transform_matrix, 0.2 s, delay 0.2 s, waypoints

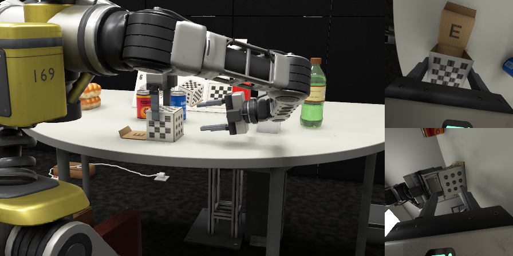R 479 -90 72, -24 96 -17, 4 -17 -99, 56. L 448 30 76, 0 0 -100, 97 24 0, 86. Base. Camera -557 -648 338, 84 48 -25, 50 -87 1
right matrix: 0.970 0.037 -0.242 0.479 0.245 -0.166 0.955 -0.090 -0.005 -0.985 -0.170 0.072; gripper: 0.056
left matrix: -0.244 0.970 0.002 0.448 0.970 0.244 0.001 0.030 0.000 0.002 -1.000 0.076; gripper: 0.086
base: 0.000 0.000 0.000

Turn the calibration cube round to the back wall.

right matrix: 0.969 0.039 -0.243 0.479 0.246 -0.164 0.955 -0.090 -0.003 -0.986 -0.169 0.072
left matrix: -0.311 0.950 0.002 0.447 0.950 0.311 0.001 0.030 0.000 0.002 -1.000 0.082; gripper: 0.060
